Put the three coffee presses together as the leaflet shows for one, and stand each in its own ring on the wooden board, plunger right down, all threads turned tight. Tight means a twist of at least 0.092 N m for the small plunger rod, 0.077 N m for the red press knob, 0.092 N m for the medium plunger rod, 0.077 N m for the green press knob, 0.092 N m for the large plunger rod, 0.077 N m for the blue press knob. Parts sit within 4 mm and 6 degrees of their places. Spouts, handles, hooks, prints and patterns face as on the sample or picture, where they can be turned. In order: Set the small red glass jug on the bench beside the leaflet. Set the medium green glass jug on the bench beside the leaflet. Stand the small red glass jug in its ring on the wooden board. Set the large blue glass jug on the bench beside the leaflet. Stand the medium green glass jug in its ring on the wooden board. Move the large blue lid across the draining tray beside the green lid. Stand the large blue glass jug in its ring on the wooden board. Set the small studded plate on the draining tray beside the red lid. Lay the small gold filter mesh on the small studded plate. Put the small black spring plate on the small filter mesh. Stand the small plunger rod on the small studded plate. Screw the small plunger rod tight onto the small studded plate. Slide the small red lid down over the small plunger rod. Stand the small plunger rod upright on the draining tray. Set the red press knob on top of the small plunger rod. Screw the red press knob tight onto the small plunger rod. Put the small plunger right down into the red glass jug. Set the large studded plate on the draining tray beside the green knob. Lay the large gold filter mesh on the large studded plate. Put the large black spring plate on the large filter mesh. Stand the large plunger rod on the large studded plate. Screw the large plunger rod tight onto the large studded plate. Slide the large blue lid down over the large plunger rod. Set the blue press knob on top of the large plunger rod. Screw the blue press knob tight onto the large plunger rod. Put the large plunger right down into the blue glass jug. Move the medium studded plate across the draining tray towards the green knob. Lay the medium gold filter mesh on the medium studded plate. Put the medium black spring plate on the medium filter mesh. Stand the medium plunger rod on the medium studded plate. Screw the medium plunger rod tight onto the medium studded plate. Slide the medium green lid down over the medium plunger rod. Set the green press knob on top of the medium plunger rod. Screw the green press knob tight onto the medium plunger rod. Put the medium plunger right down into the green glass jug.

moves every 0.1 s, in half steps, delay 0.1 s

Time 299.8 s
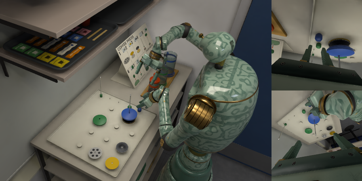C543 R522727515464587465570500428110e584687592 L520786522442577528456500410032e560769439

L502524499
L503532500
L503536500
L502532499
L502524499
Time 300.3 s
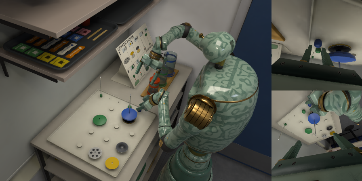C543 R522727515464587465570500428110e584687592 L520793522442577528457500410032e558769437

L502516499
hold
hold
L500498500500500500488
hold
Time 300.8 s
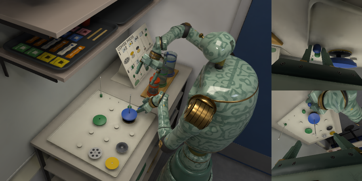C543 R522727515464587465570500428110e584687592 L521797522442577528456500410032e558770435

hold
hold
L500500500501500502493
L500500500501500502504
L502500499500500500500
hold
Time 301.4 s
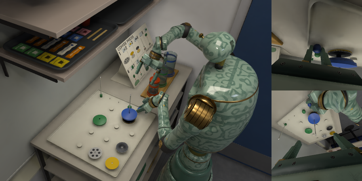C543 R522727515464587465570500428110e584687592 L521797522442576528457500410025e558770435

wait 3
L500490500
L502478499
L502462493500504500500e497500500
L504452486500508500500
L510448467500520500500
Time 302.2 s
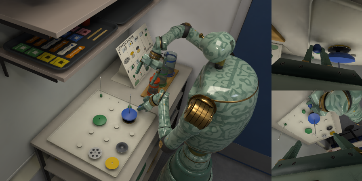C543 R522727516464587465570500428110e584687592 L521791521443577529455500411025e558770435

L518448448500530500500
L522450431500538500500
L524450430500544500500e465492408
L518448442498546501500e454482419
L510444461498548501500e449476441
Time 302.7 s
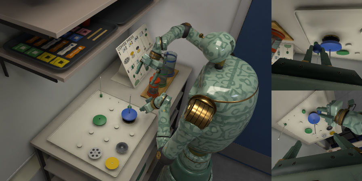C543 R522726515464587465570500428110e584687592 L526778506455576546429500430025e554770419

L502440483499548498500e442472469
L496434498499548498500e431468490
L492434506500546500500e427462501
L492434509500546500500
L492432509500548500500
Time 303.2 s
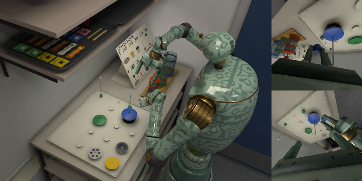C543 R522727516464587465570500428110e584687592 L526761503478577560406500465025e538762411

L493430508500548500500
L493430508500546500500
L492432506500546500500e444448513
L490438503500542497500e456452515
L484446502500532497500e463458514
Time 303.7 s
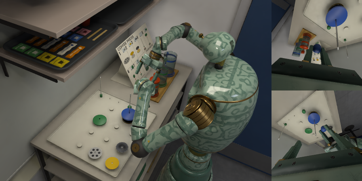C543 R522727515464587466570500428110e584687592 L523743505504577564400499507025e520748413

L467466500500510500500
L452488497500488500500
L441504496500470500500
L438512495501462502500
L451514496501468502500e512514496
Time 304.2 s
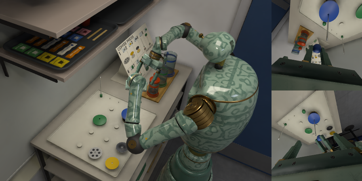C543 R522727515464587465570500428110e584687592 L512738505502577564400500503025e515742414

L466510496500478500500
hold
hold
hold
hold
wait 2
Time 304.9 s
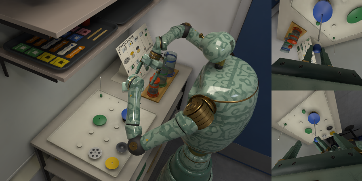C543 R522727515464587465570500428110e584687592 L506740504494577564401500490025e516743413

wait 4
L500500500
L498502501
L498506501
L498510501
L500512500
L500514500
L500514500
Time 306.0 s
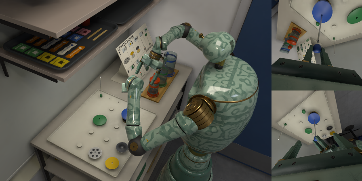C543 R522727515464587465570500428110e584687592 L505742505494577564401500490025e517745413

L500512500
L502510499
L502508499500498500500
hold
hold
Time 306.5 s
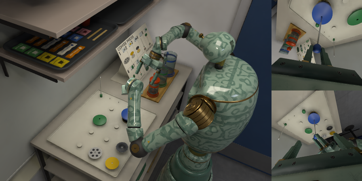C543 R522727515464587465570500428110e584687592 L505745505493577564401500489025e519747412

R493504495505494496460 L500500500500500500516
R486510488511488494460
R475518479521478488460 L500508497504500502500
R465524472528468483468 L502518496510500503500
R458528467532462480500 L501534492517500502500e557552478
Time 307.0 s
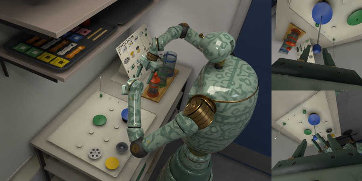C543 R519729513471591470576502435068e578686587 L505746505493576565401500489041e520748412

R457530468535462480500 L503546490524500501500e580564473
R458528469535462480500 L502554496528500503500e595564471
R461524473532464482500 L501556502529500505500e597556477
R470518481526474487500 L501556507528500503500e591546487
R480512488517484492500 L500552513527500505500
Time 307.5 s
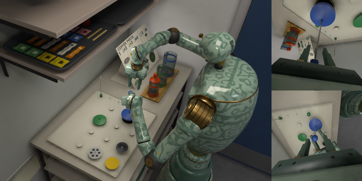C543 R508736505496600493594501465045e560683561 L506758504492561579401500489041e540762406

R491504495508492497500 L500540513521500504500
L501528507512500503460
L501512504506500501500
hold
R500500500
